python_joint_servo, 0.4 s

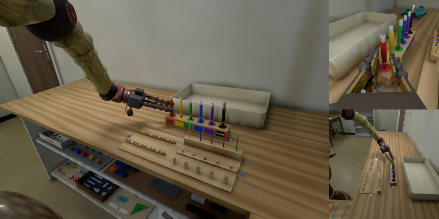R joints -23 69 24 47 -74 77 139, 796 39 80, 31 -89 -34, -94 -33 0, 23. Torso joints 293. Base. Camera 100 -235 436, 83 35 -44, 36 -93 -7
arm.servo_j([-0.396, 1.199, 0.422, 0.812, -1.300, 1.346, 2.424])
arm.gripper.move(0.023)
torso.move(0.293)
base.move(0.000, 0.000, 0.000)

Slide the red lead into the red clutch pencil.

arm.servo_j([-0.402, 1.196, 0.422, 0.813, -1.295, 1.350, 2.423])
arm.gripper.move(0.024)
